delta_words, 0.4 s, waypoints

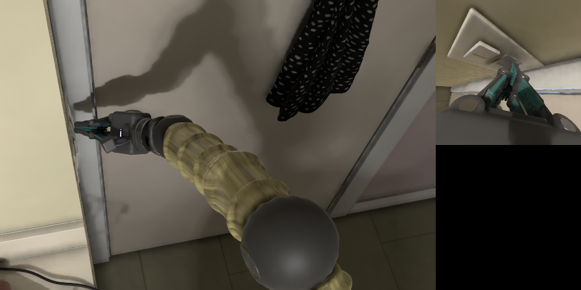R -141 1167 688, -76 53 36, 0 -57 82, 0. Camera 2240, 9 87 49, 99 -11 0

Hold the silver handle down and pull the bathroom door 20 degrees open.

R right 7 up 1 away 1 tipaway 0
